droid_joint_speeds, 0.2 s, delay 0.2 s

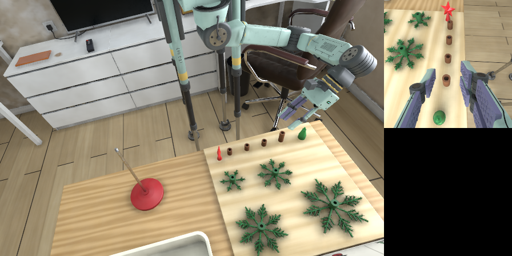R joints -91 71 76 107 61 95 69, 601 133 111, 0 -71 -71, -100 0 0, 39. Torso joints 613. Camera 1044 -230 718, -66 5 -75, 25 96 -15

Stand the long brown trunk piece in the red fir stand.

[-0.02, -0.15, 0.18, 0.03, 0.20, -0.10, 0.08, 0.75, 0.000]
